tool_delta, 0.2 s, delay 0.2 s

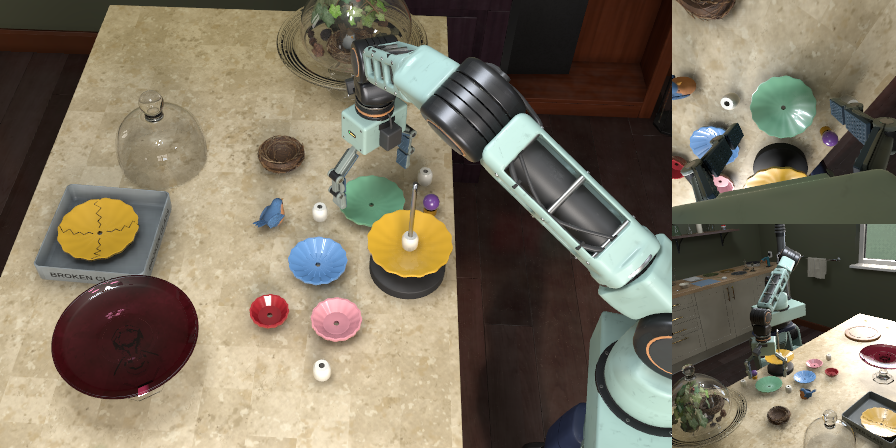R 60 1083 1004, 1 100 0, 76 -1 64, 137. Base. Camera 1143, 0 77 64, 100 0 0

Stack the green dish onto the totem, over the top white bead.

R500499504500500500500
